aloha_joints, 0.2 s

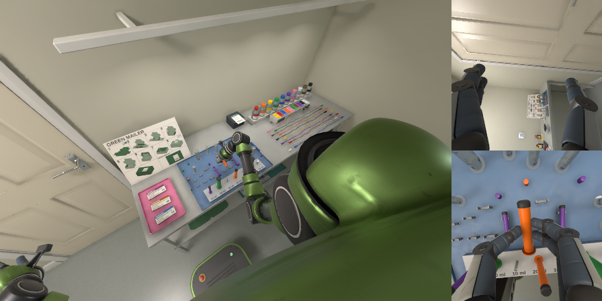R joints 23 11 93 43 -101 71, 562 -330 108, 30 -2 -95, -1 -100 2, 11, tips 0 -15 144, 12 14 147, -12 14 146. L joints 35 -12 143 0 -80 0, 467 483 388, 83 56 0, 0 0 -100, 126, tips 0 75 145, 12 -74 147, -12 -74 147. Torso joints 750. Base. Head -33 52. Camera 96 -41 899, 52 -34 -78, -55 -84 0
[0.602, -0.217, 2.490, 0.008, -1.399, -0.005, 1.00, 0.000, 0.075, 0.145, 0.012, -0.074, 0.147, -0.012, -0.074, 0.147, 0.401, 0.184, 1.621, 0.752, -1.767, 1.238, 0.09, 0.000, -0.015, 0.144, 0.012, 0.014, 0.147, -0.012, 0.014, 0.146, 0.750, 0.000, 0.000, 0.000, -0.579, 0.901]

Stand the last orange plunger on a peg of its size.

[0.601, -0.216, 2.489, 0.007, -1.399, -0.005, 1.00, 0.000, 0.075, 0.145, 0.012, -0.074, 0.147, -0.012, -0.074, 0.147, 0.483, 0.084, 1.851, 0.830, -1.742, 1.157, 0.00, 0.000, 0.003, 0.137, 0.012, -0.001, 0.140, -0.012, 0.000, 0.141, 0.750, 0.000, 0.000, 0.000, -0.579, 0.901]
